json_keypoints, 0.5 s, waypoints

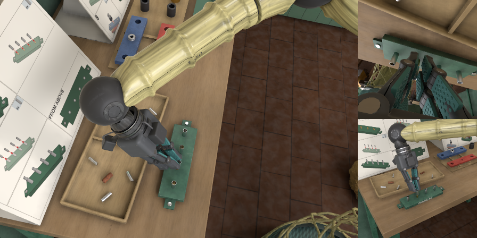R 675 139 56, -51 -18 -84, 33 -94 0, 9. Camera 556 418 755, 19 -47 -86, -86 -50 9
{"arm": {"points": [736.5, 160.0, 156.7, 670.2, 152.4, 55.9, 680.0, 124.8, 55.8]}}

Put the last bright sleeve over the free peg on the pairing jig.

{"arm": {"points": [736.9, 159.9, 145.7, 672.2, 147.9, 44.8, 678.9, 129.1, 44.8]}}
